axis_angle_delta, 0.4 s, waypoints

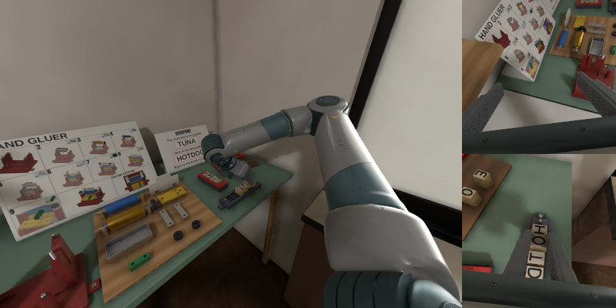R 521 -452 54, 8 -66 -75, -99 -11 0, 27. L 610 372 324, 42 -61 -67, -86 -50 -7, 128. Base. Head -38 25. Camera 127 -56 435, 71 -55 -43, -61 -79 0

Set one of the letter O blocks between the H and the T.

right position: 0.0 0.0 -0.7; gripper: 0.0
left position: 0.0 0.0 0.0
base: 0.0 0.0 0.0
